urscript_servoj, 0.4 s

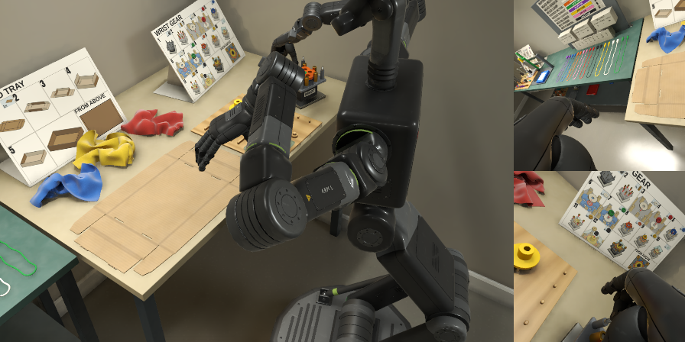R joints 55 106 -67 105 79 -42 27, 359 -584 166, 0 -1 -100, 95 -31 0, 63, tips 15 -7 124, 15 100 125, 6 43 71, -10 41 63, -22 39 56. L joints 138 63 -86 140 -78 107 -87, 276 239 387, 0 1 -100, -94 -34 0, 96, tips 15 12 123, 21 -106 124, 4 -106 125, -13 -107 122, -28 -104 102. Torso joints 325. Base. Camera -34 1056 1069, 23 -74 -64, -96 -27 -3
servoj([0.9563, 1.8438, -1.1701, 1.8253, 1.3764, -0.7267, 0.4718]) # right
rq_move(86) # right
set_thumb([0.015, -0.007, 0.124]) # right
set_index([0.015, 0.100, 0.125]) # right
set_middle([0.006, 0.043, 0.071]) # right
set_ring([-0.010, 0.041, 0.063]) # right
set_little([-0.022, 0.039, 0.056]) # right
servoj([2.4156, 1.1081, -1.4989, 2.4479, -1.3579, 1.8693, -1.5153]) # left
rq_move(0) # left
set_thumb([0.015, 0.012, 0.123]) # left
set_index([0.021, -0.106, 0.124]) # left
set_middle([0.004, -0.106, 0.125]) # left
set_ring([-0.013, -0.107, 0.122]) # left
set_little([-0.028, -0.104, 0.102]) # left
set_torso([0.325])
set_base([0.000, 0.000, 0.0000])

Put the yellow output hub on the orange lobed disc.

servoj([0.9535, 1.5412, -1.0567, 1.7945, 1.1114, -0.9334, 0.7143]) # right
rq_move(87) # right
set_thumb([0.015, -0.007, 0.125]) # right
set_index([0.015, 0.100, 0.126]) # right
set_middle([0.006, 0.043, 0.074]) # right
set_ring([-0.010, 0.041, 0.066]) # right
set_little([-0.021, 0.039, 0.058]) # right
servoj([2.4168, 1.1084, -1.4979, 2.4487, -1.3561, 1.8696, -1.5144]) # left
